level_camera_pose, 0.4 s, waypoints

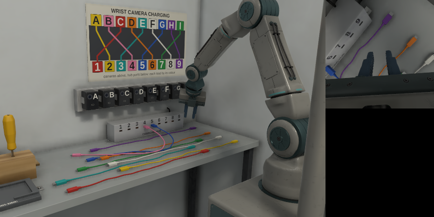R 125 305 1276, -5 90 43, 99 11 -10, 25. Camera 401, 0 21 98, 100 -2 0
R531576569495590543599511490025

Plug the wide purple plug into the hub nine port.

R539583591509589545586516452025
